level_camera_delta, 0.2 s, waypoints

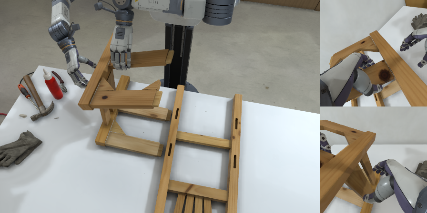R -280 837 709, 70 70 -14, -21 0 -98, 77, tips 15 0 124, 21 93 126, 4 93 126, -13 93 122, -27 94 107. L -145 735 706, 7 100 -1, 25 -1 97, 59, tips 15 -10 124, 21 -84 125, 4 -85 126, -12 -85 121, -28 -84 109. Base. Camera 1887, 0 83 55, 100 0 0

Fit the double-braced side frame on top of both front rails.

R500499501500500500501t500499500i500500500m500500500r500500500l500500500 L503498503499500500485t502446480i499531494m500517496r500507499l500504501 B500500500
